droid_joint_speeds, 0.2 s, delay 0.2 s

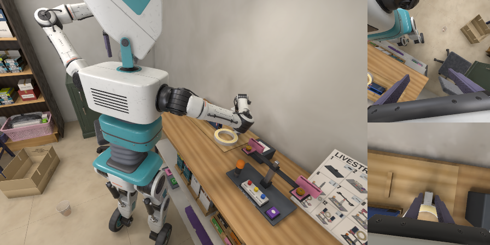R joints 50 57 -50 72 -119 81 48, 532 -503 47, 14 -12 -98, -63 -77 0, 40. L joints -11 135 45 100 -40 104 -141, 339 281 472, 0 0 -100, 0 100 0, 128. Torso joints 400. Base. Camera -492 -453 720, 78 27 -56, 37 -93 6

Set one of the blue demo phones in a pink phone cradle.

[-0.03, -0.03, -0.02, -0.06, -0.01, -0.07, -0.01, 0.69, 0.00, 0.00, 0.00, 0.00, 0.00, 0.00, 0.00, 0.00, 0.000, 0.000, 0.000, 0.00]
